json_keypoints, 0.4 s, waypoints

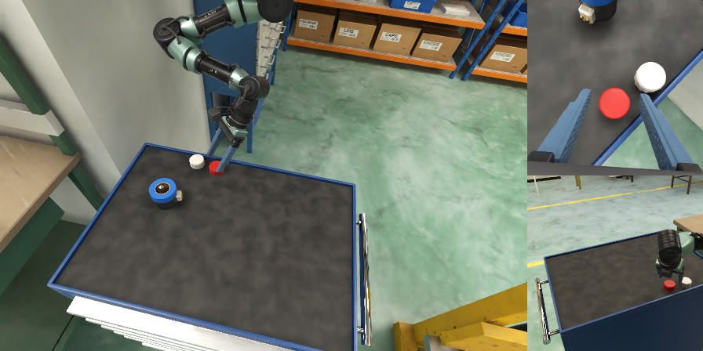R 389 -84 49, 33 -38 -86, -76 -65 0, 60. Camera 884 123 651, -62 -8 -78, -20 98 6
{"arm": {"points": [349.3, -38.6, 152.8, 419.3, -58.0, 49.2, 358.7, -110.3, 49.0]}}

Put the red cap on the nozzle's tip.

{"arm": {"points": [350.3, -40.5, 122.0, 419.9, -60.2, 18.3, 359.0, -112.1, 18.1]}}
